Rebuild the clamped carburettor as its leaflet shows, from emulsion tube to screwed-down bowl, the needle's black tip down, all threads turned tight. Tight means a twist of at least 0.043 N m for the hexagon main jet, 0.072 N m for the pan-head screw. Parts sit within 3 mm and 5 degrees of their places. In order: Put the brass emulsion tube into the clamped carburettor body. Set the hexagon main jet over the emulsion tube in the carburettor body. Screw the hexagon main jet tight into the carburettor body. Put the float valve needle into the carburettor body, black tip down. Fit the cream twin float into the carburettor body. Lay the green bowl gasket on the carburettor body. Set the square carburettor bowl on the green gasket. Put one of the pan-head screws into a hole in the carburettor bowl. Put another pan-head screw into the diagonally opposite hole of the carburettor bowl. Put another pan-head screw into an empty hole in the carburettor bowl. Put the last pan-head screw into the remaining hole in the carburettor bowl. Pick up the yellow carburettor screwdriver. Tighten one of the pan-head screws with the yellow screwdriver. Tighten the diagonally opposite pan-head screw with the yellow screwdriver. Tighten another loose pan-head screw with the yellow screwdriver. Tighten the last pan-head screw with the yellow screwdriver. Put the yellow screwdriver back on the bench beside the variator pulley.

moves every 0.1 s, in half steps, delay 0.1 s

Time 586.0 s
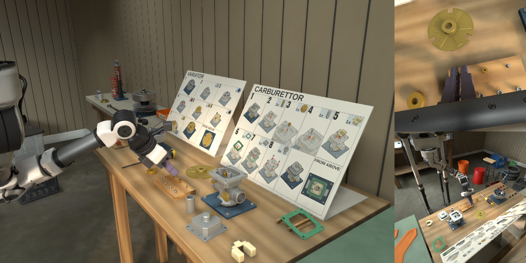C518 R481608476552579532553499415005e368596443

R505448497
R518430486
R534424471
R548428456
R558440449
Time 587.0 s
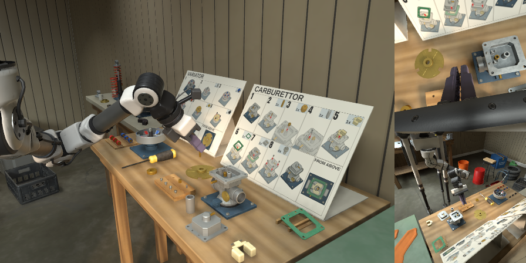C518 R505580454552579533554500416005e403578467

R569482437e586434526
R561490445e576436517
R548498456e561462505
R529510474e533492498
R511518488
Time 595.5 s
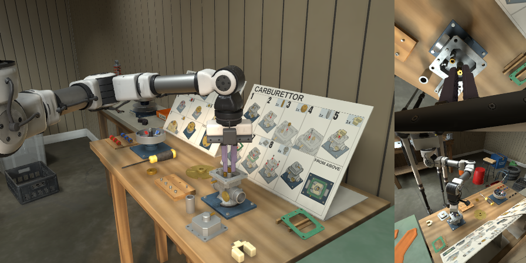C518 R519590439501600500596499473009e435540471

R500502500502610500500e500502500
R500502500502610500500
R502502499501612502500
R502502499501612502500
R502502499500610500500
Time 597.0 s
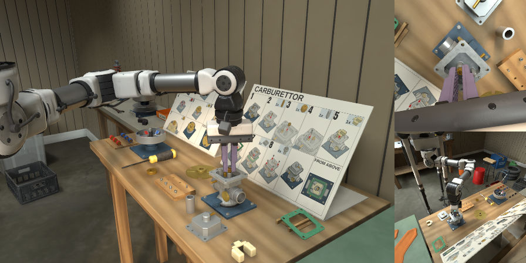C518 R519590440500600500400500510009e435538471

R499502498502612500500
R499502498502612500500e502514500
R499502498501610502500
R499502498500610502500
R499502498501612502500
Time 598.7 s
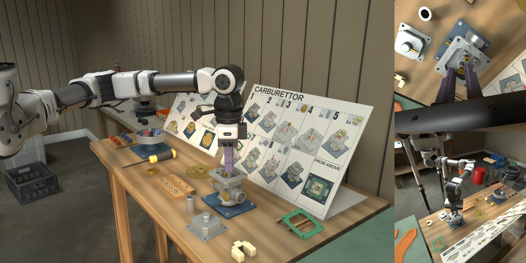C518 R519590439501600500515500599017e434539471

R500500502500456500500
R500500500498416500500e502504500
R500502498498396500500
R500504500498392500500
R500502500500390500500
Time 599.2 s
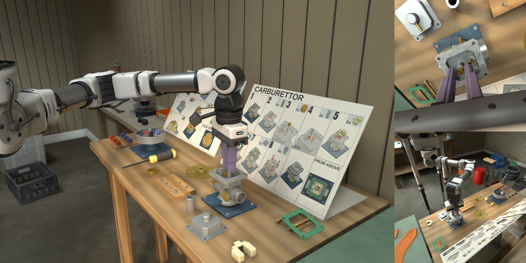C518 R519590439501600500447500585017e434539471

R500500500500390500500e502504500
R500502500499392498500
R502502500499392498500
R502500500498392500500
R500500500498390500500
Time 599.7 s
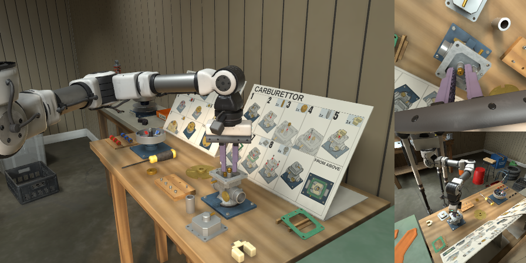C518 R519590439500600500400500500017e435539471

R500500500498390500500e502504500
R500500500500392500500
R500500500500392500500
R500500500500392498500
R500500500499392498500e498506501
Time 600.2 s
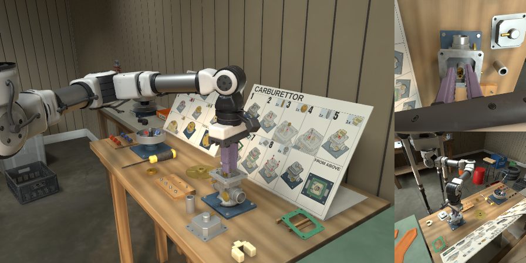C518 R519590439500600500447500415017e435539471

R500500500499392498500
R500500500498390500500
R500500500498390500500
R500500500498392500500
R500500500500392500500
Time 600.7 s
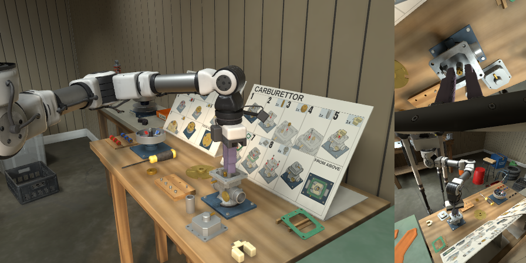C518 R519590439500600499543499410017e435539471

R500500500500392500500
R500500500500392498500
R500500500499392498500
R500500500498390500500
R500500502498390500500
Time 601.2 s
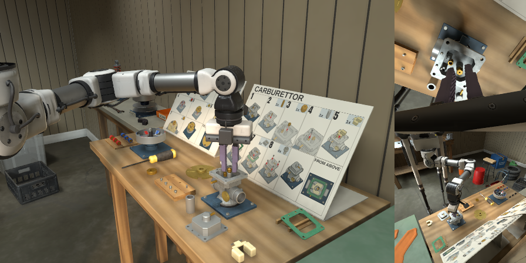C518 R519590439501600499599499488017e434538471

R500500500500398500500
R500500500500436500500
R500500500
hold
R500500500500500500483
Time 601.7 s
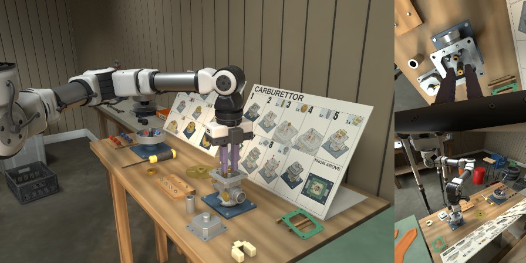C518 R519590439500600500593500536017e434537471

hold
hold
hold
hold
hold
R500500500500506500500
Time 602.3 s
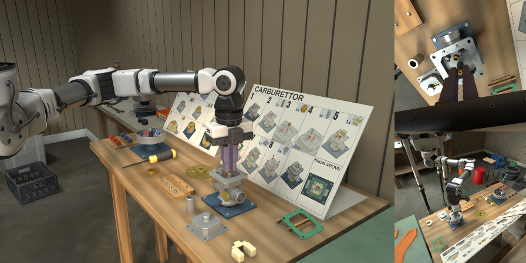C518 R519590439500600500593500536009e434537471

R500500500500534500500
R500500500500566500500
R500500500502590500500
R500500500502604500500
R500500500502610500500
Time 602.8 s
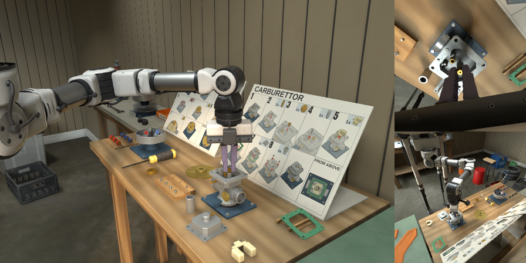C518 R519590439501600500597499474009e434537471

R500500500500610500500
R502500500502610500500
R502500500502612500500e506524500
R502500500502612500500
R502500499500610500500
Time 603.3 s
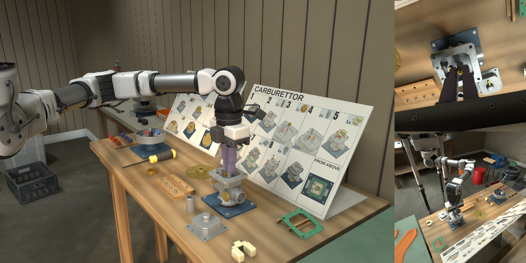C518 R519590440500600500528500404009e434540471

R502500499502610500500
R502500499502612500500
R502500499500612500500
R500500498500612500500e502506500
R500500498502612500500
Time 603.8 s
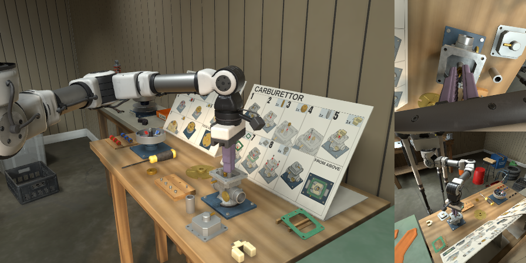C518 R519590440501600500432500426009e434539471

R500500498502612500500
R501500496501612502500
R501500496501612502500
R501500496500612502500
R500500498500612500500
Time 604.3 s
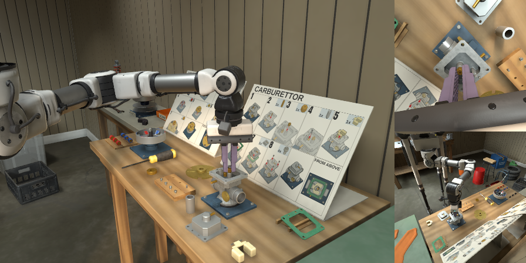C518 R519590440500600500402500521009e435539471

R499500498500610500500e498506501
R499500498501610502500
R499500498501612502500
R499500498501612502500
R499500498501612502500
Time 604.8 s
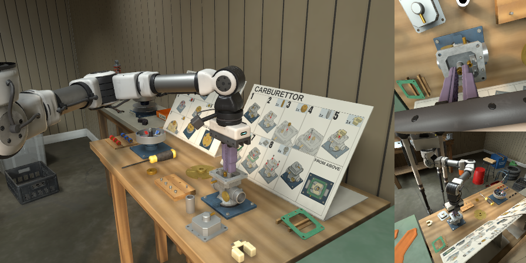C518 R519590440501600500467500594009e434539471

R499500498501604502500
R499500498500566500500
R498500500500524500500
hold
hold
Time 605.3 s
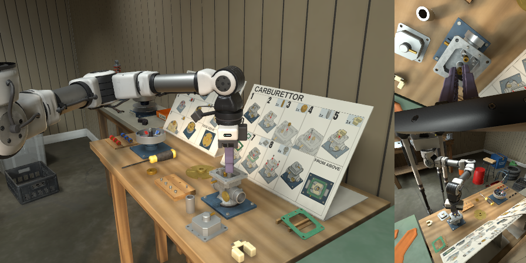C518 R519590440501600500517500599009e434539471

R498500500500500500510
R498500500500500500508
hold
hold
R500500500500474502500
R500500500500432500500e504506501
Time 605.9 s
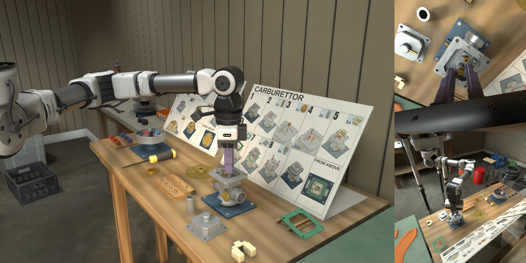C518 R519590439501600500517500599019e434539471

R500500498500402500500
R500500498498392500500
R500500500498392500500
R500500502500392498500
R500500500500392498500e502504500
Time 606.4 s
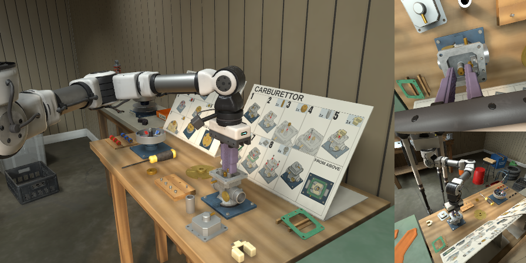C518 R519590439500600500439500579017e435539471

R500500500498392500500
R500500500498392500500
R500500500499390498500
R500500498499390498500
R500500500498392500500e502504500
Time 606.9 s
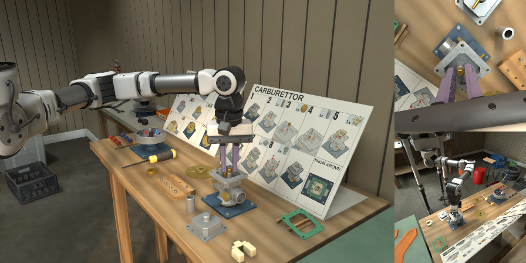C518 R519590439501600500402501481017e434539471

R502500500498392500500
R502500500500392500500
R500500500500392500500
R500500500499392498500
R500500500499390498500e498508501
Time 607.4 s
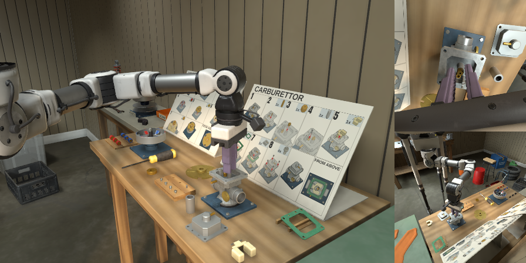C518 R519590439500600500454500411017e435539471

R500500500498390500500
R500500500498392500500
R500500500500392500500
R498500500500392500500
R500500500500392500500
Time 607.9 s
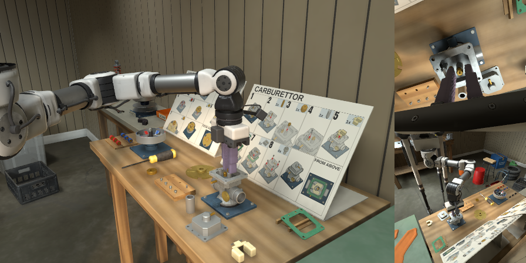C518 R519590439500600500559500420017e435539471

R500500502499392498500
R500500500499390498500
R500500500498390500500
R500500500500392500500
R500500500500416500500
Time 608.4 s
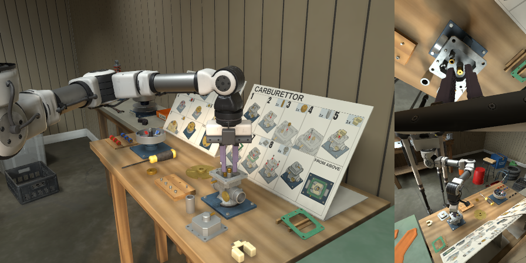C518 R519590439501600499600499497017e434538471

R500500500500458500500
hold
hold
R500500500500500500483
hold
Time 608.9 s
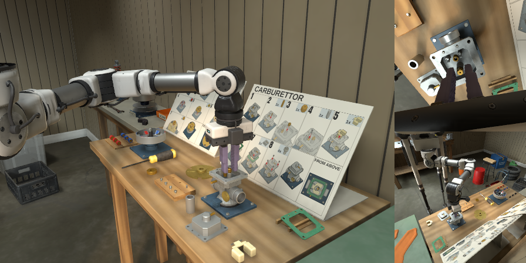C518 R519591439500600500593500536017e434537471

hold
hold
hold
hold
R500500500500518500500
R500500500500550500500
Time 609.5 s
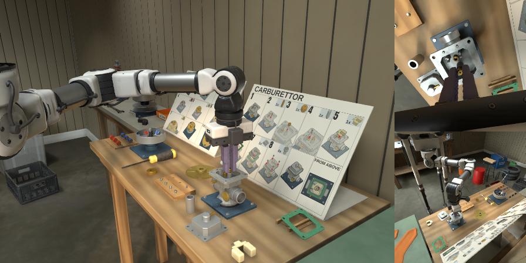C518 R519591439500600500594500534009e434537471

R500500500500580500500
R500500500502598500500
R500500500502608500500
R500500500502610500500
R500500500500610500500
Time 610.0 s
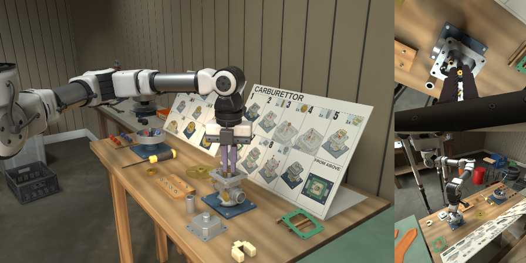C518 R519591439500600500589500454009e434537471

R502500500500612500500
R502500500502612500500
R502500499502610500500e506520500
R502500499502610500500
R502500499500612500500
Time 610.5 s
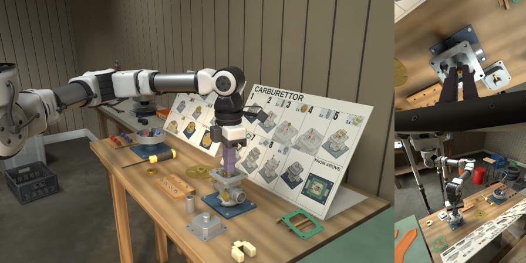C518 R519591440500600500518500402009e434539471

R502500499500612500500
R500500498502612500500
R500500498502612500500
R500500498502610500500e504504501
R501500496500610502500
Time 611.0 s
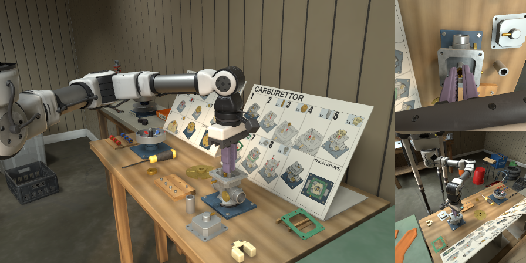C518 R519591440500600500418500443009e434539471

R501500496500612502500
R500500498502612500500
R500500498502612500500
R499500498500612502500
R499500498500612502500
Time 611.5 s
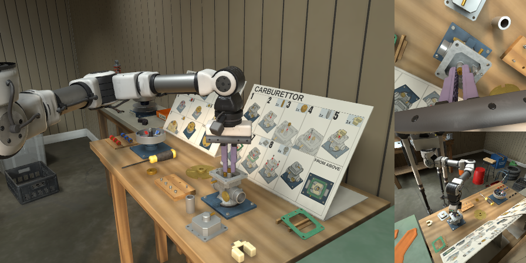C518 R519591440501600500409500540009e434539471

R499500498502610500500e502504500
R499500498502610500500
R499500498501612502500
R499500498501612502500
R499500498501586502500
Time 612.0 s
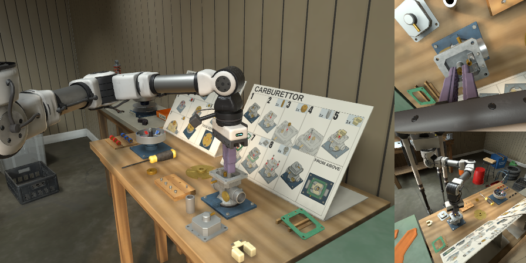C518 R519591440501600500487500599009e434539471

R498500500500542500500
R498500500500512500500
hold
hold
R498500500500500502510
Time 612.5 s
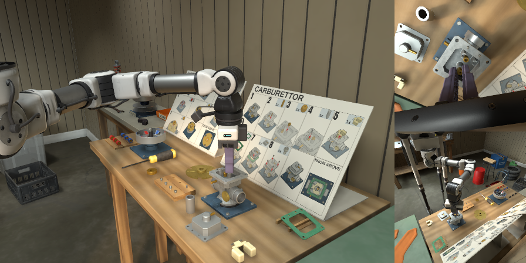C518 R519591440501600500517500599009e434539471

R498500500500500502508
hold
R498500500500498500500
hold
hold
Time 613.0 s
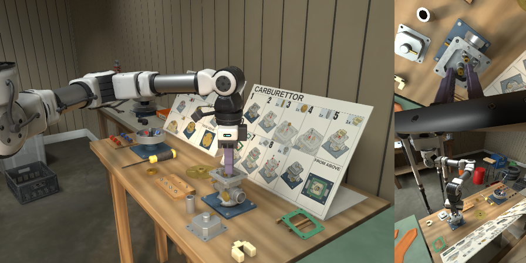C518 R519591439501600500517500599017e434539471

R500500500500476500500
R500500500500432500500e504504501
R500500498500402500500
R500500498498392500500
R500500500498392500500
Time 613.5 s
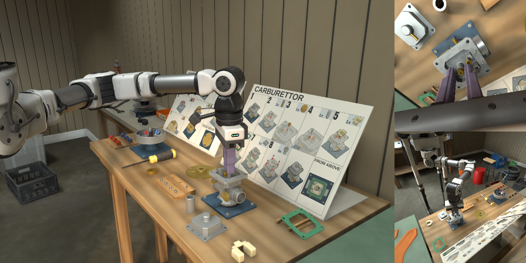C518 R519591439500600500465500594017e435539471

R500500502500392500500e502502500
R500500500500392498500
R500500498499392498500
R500500500498392500500
R500500500498390500500e502504500
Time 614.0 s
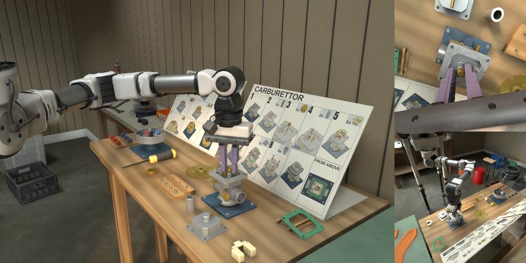C518 R519591439501600500405501531017e434539471

R502500500500390500500
R500500500500392500500
R500500500499392498500
R500500500499392498500e498506501
R500500500498392500500
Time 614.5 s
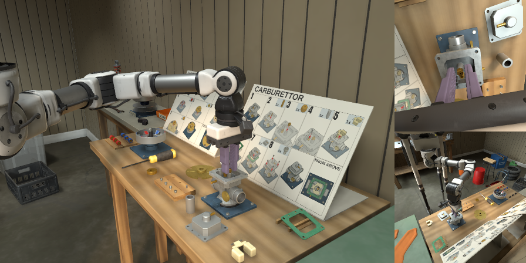C518 R519591439500600500430500429017e435540471

R500500500498392500500
R500500500500390500500
R500500500500390500500
R500500500500392498500
R500500500499392498500
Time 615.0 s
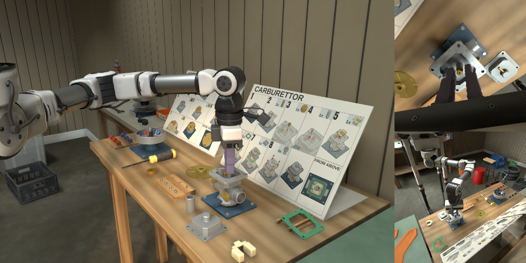C518 R519591439500600500523500403017e435539471

R500500500499392498500
R500500502498392500500
R500500500498392500500
R500500500500390500500
R500500500500390500500
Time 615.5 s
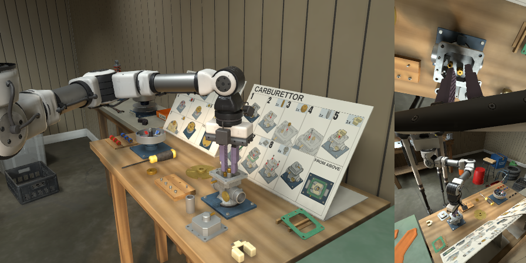C518 R519591439501600499591499458017e434538471

R500500500498392500500
R500500500498416500500
R500500502500458500500
R500500500
hold
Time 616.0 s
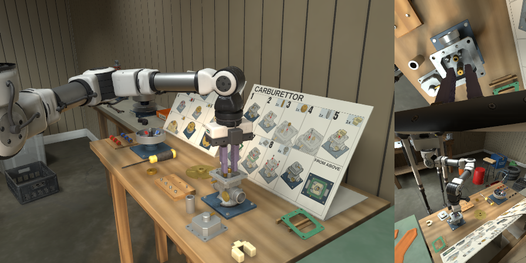C518 R519591440500600500594500535017e434537471

R500500500500500500483
hold
hold
hold
hold
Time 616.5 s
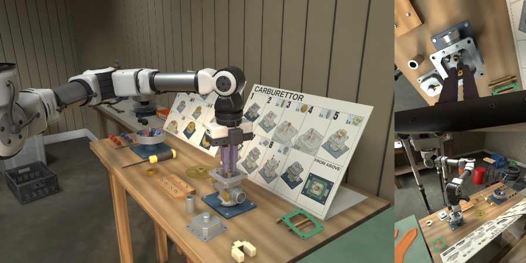C518 R519591439500600500594500535009e434537471

hold
R500500500500518500500
R500500500500550500500
R500500500500580500500
R500500500502598500500
R500500500502608500500
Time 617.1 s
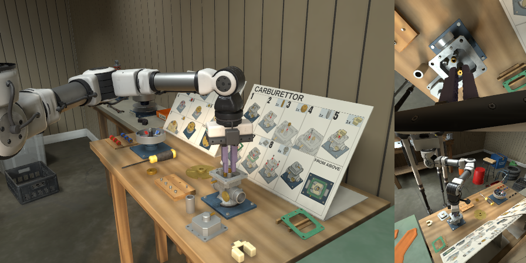C518 R519591439500600499600499493009e434537471

R500500500502610500500
R500500500500610500500
R500500498502612500500
R500500498502612500500
R500500498501610502500e506528501
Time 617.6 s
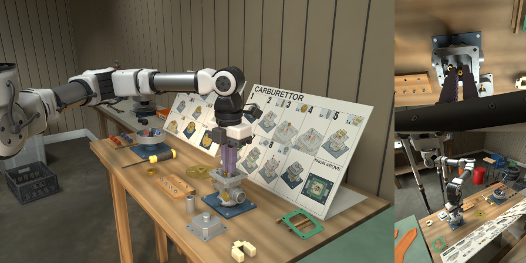C518 R519591440501600500546500411009e434536471

R500500498500610502500
R500500498500612502500
R500500498500612500500
R500500498502612500500
R500500498502612500500
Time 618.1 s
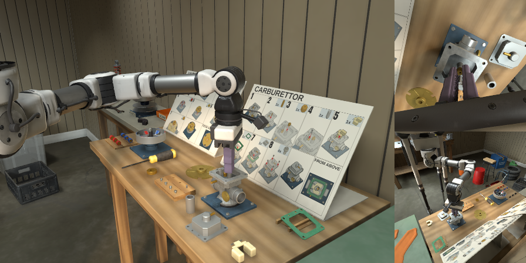C518 R519591440501600500448500415009e434539471

R500500498501610502500e502502500
R500500498500610502500
R500500498500612502500
R500500498502612500500
R500500498502612500500
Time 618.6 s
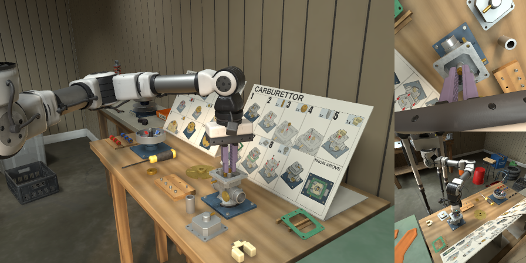C518 R519591440500600500400500490009e435539471

R500500498501610502500
R499500498500610502500
R499500498500612500500e498506501
R499500498502612500500
R499500498501612502500
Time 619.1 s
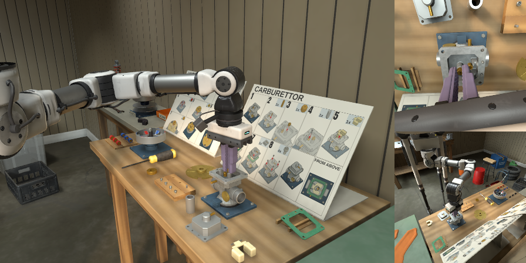C518 R519591440501600500449501586009e434539471

R499500498501612502500
R499500498500586502500
R498500500500542500500
hold
hold
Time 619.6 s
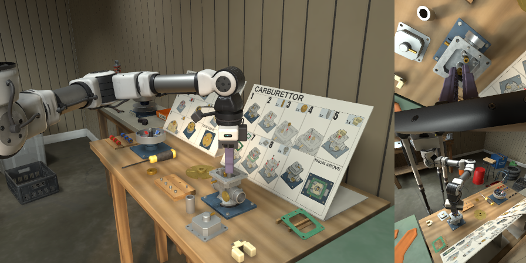C518 R519591440501600500516500599009e434539471

R498500500500500502510
R499500498500500502508
hold
R500500500
R500500502500492500500
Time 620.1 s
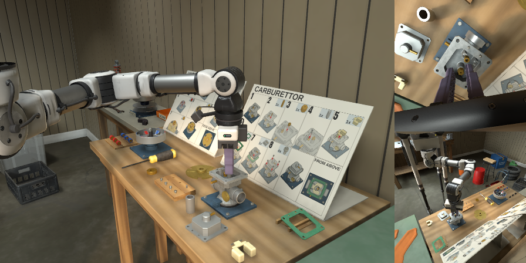C518 R519591439501600500517500599019e434539471

R500500500500454500500e502504500
R500500500500414500500
R500500500500396500500
R500500500500392498500
R500500500499390498500e498504501
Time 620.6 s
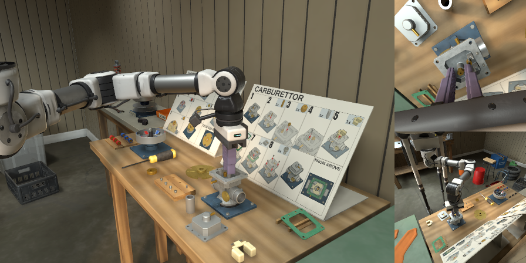C518 R519591439500600500456500590017e435539471

R500500500498390500500
R500500500498392500500
R500500500500392500500e502502500
R500500500499392498500
R502500499499392498500
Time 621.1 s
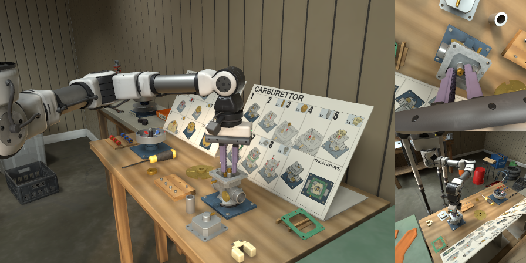C518 R519591439500600500401500511017e435540471

R500500500498392500500
R500500500498390500500e502502500
R500500500500390500500
R500500500500392500500
R500500500499392498500
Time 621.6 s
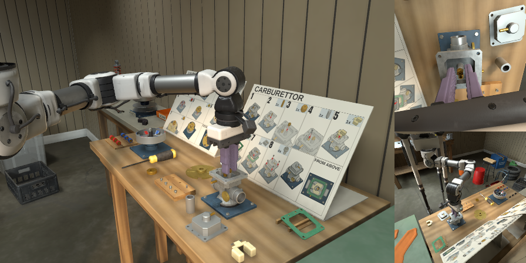C518 R519591439500600500438500422017e435539471

R500500500499392498500
R500500500498392500500
R500500500498390500500
R500500500500390500500
R500500500500392500500
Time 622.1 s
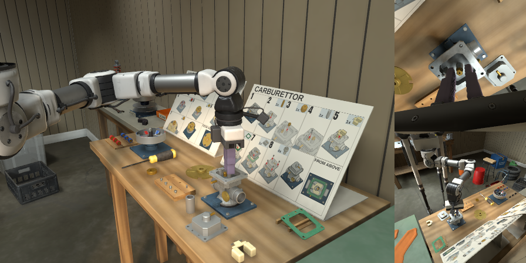C518 R519591439500600499533499406017e435538471

R500500500498392500500
R500500502499392498500
R500498502500392498500
R500498500500392500500
R500500500498390500500
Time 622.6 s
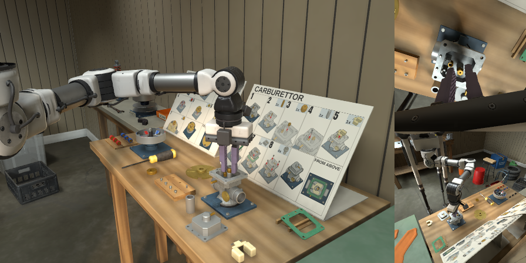C518 R519591439501600500597499477017e434536471

R500502500498398500500
R500500500500436500500
R500500500500476500500
hold
R500500500500502500483
